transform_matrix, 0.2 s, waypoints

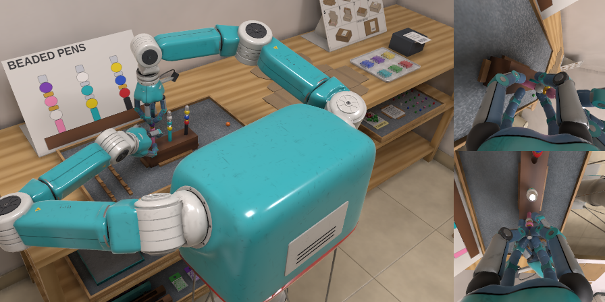R 468 34 177, 0 -1 -100, -73 69 -1, 8, tips 0 -11 124, 11 0 123, 0 10 124, -10 0 123. L 466 42 104, 40 -75 -53, 81 2 59, 26, tips 0 20 123, 17 0 123, 0 -19 122, -26 0 123. Base. Camera -418 564 930, 56 -52 -65, -65 -76 6
right matrix: -0.688 -0.725 0.001 0.468 -0.725 0.688 -0.009 0.034 0.006 -0.006 -1.000 0.177; gripper: 0.008; thumb: 0.000 -0.011 0.124; index: 0.011 0.000 0.123; middle: 0.000 0.010 0.124; ring: -0.010 0.000 0.123
left matrix: 0.436 0.805 0.402 0.466 0.662 0.016 -0.750 0.042 -0.610 0.593 -0.526 0.104; gripper: 0.026; thumb: 0.000 0.020 0.123; index: 0.017 0.000 0.123; middle: 0.000 -0.019 0.122; ring: -0.026 0.000 0.123
base: 0.000 0.000 0.000

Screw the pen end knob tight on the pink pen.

right matrix: -0.688 -0.725 0.001 0.468 -0.725 0.688 -0.008 0.034 0.005 -0.007 -1.000 0.178; gripper: 0.000; thumb: 0.000 -0.003 0.120; index: 0.002 -0.002 0.118; middle: 0.001 0.002 0.120; ring: -0.003 -0.002 0.119
left matrix: 0.435 0.806 0.402 0.466 0.662 0.016 -0.749 0.042 -0.610 0.592 -0.527 0.103; gripper: 0.029; thumb: 0.000 0.022 0.123; index: 0.021 0.000 0.123; middle: 0.000 -0.021 0.123; ring: -0.025 0.000 0.123
